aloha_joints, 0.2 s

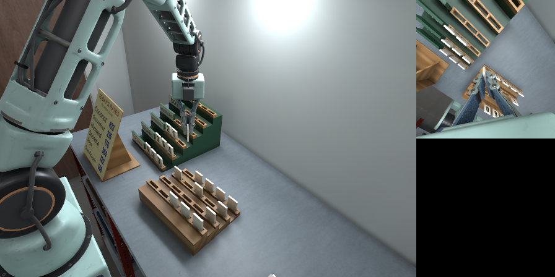R joints -6 32 25 99 -17 53 -20, 484 210 1045, -1 -1 -100, 84 -54 0, 5. Torso joints 449. Base. Camera 84 -370 1511, 52 62 -58, 78 -62 5
[-0.100, 0.561, 0.444, 1.730, -0.294, 0.925, -0.341, 0.03, 0.449, 0.000, 0.000, 0.000]

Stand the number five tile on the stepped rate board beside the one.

[-0.114, 0.642, 0.523, 1.635, -0.366, 0.971, -0.628, 0.00, 0.450, 0.000, 0.000, 0.000]
